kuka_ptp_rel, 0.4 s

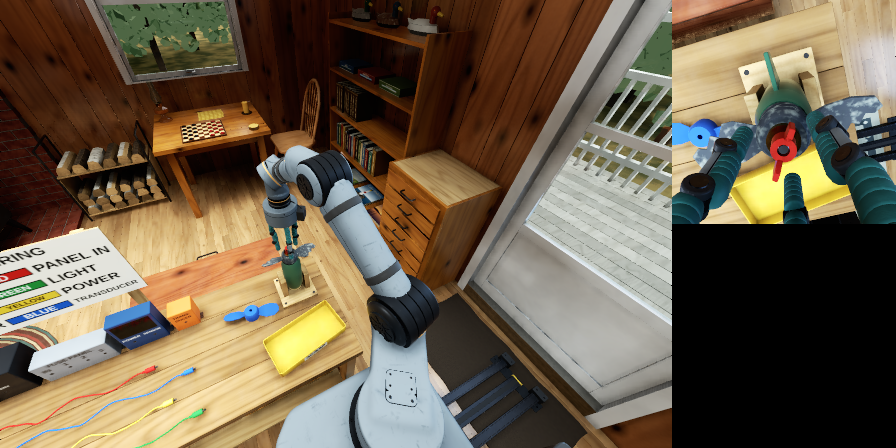R joints 35 -49 46 76 -19 68 148, 624 18 250, 0 0 -100, 46 -89 0, 55. Torso joints 867. Camera 14 133 926, 65 -32 -69, -44 -90 0

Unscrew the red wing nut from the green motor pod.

PTP_REL {A1 0.00, A2 0.01, A3 0.00, A4 -0.01, A5 0.02, A6 -0.01, A7 -2.04}
GRIP(14.2)
